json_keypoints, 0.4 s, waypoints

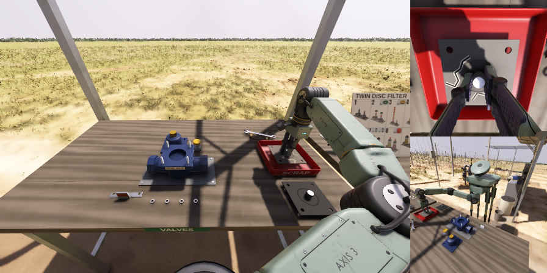R 711 -380 54, 0 0 -100, 100 0 0, 18. Base. Camera 244 -1 465, 81 -1 -58, -1 -100 0
{"arm": {"points": [711.5, -379.7, 173.9, 692.3, -379.8, 53.9, 730.7, -380.0, 53.9]}, "base": [0.0, 0.0, 0.000]}

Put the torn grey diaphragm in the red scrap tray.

{"arm": {"points": [711.4, -379.3, 164.7, 701.5, -379.5, 44.7, 721.5, -379.6, 44.8]}, "base": [-0.1, 0.1, 0.000]}
